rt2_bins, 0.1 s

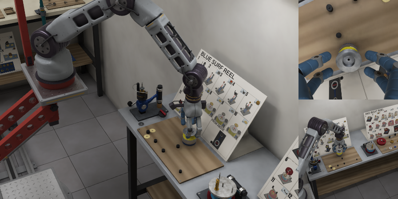R 630 -499 69, 0 1 -100, 33 94 0, 64, tips 18 -40 141, 18 40 141, -18 40 141, -18 -40 141. Base. Camera -119 -1538 1105, 39 72 -58, 88 -47 1

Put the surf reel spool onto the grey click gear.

0 128 128 125 128 128 128 128 128 128 128 128 128 128 128 128 128 128 128 128 128 128 128
